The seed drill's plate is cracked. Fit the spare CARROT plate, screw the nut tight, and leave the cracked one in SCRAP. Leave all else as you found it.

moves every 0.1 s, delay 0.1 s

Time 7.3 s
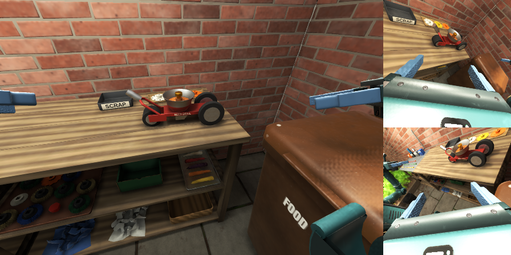C534 R563533325418541540553531579110e628559247 L420532316548541578587467464110e383576242

hold
R500498500 L500498500
R500491500e500491500 L500491500e500491500
R500483500e500482499 L500483500e500483499
R500477500e500478500 L500477500e500477500
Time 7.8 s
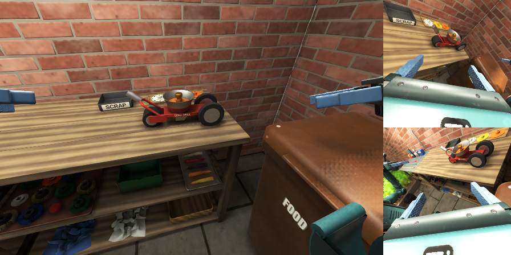C534 R563533324418541540553531579110e628560248 L420532316548541578587467464110e383577242

R500474500e501476502 L500474500e499475502
R500475500e501477502 L500475500e499476502
R500478500e500479501 L500478500e500479501
R500479500e500480500 L500480500e500480500
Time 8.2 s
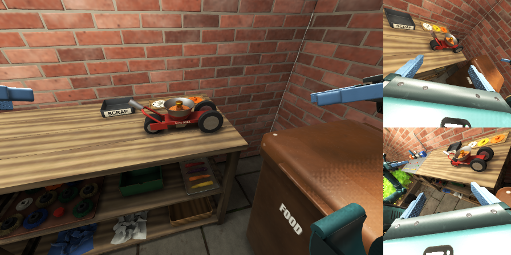C534 R563532324418541540553531579110e629559248 L420530316548541578587467464110e382576243

R500481500e500480500 L500481500e500481499
R500483500e500482499 L500482500e500482499
R500488500e499484496 L500487500e501486497
R500495500e499491496 Le501493497
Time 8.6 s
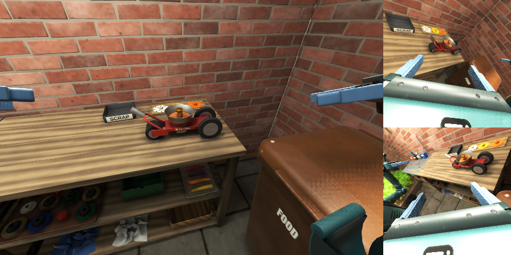C534 R563532324418541540553531579110e629559248 L420531316548541578587467464110e382576242

R500499500
hold
hold
L500499500
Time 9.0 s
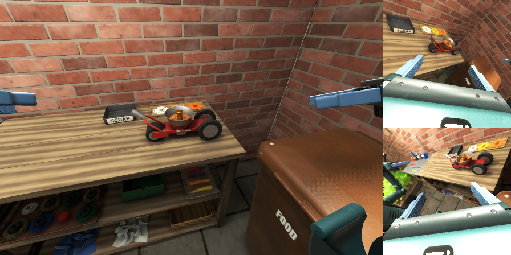C534 R563533324418541540553531579110e628558247 L420532316548541578587467464110e383576241

B501500499
B508501494
B520503485
B534504476
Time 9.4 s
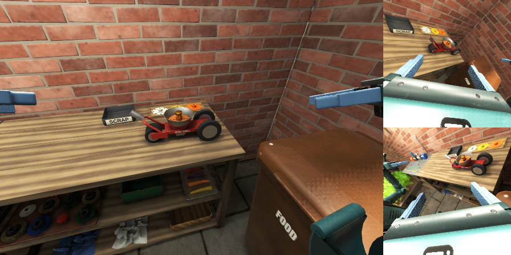C534 R563533325418540540553531579110e629558248 L420532316548540578587467464110e383576241

B546505468
B554505461
B559506457
B562506456
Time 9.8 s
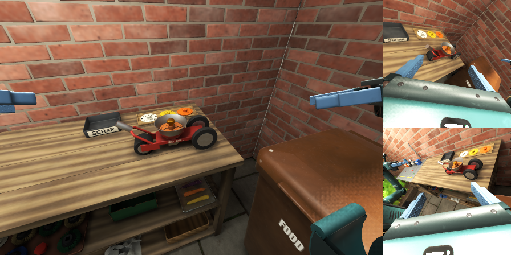C534 R563533324418541540553531579110e630558247 L420532316548541578587467464110e384576237

B560506457
B555505460
B547505465
B537504473
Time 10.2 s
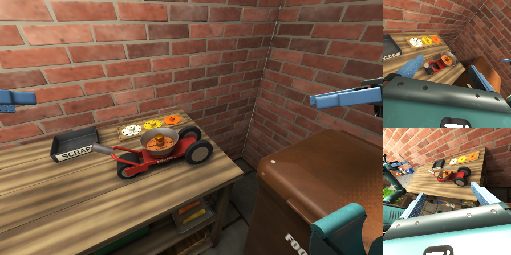C534 R563533324418541540553531579110e629558246 L420532316548541578587467464110e384576238

B524503482
B510501492
hold
hold
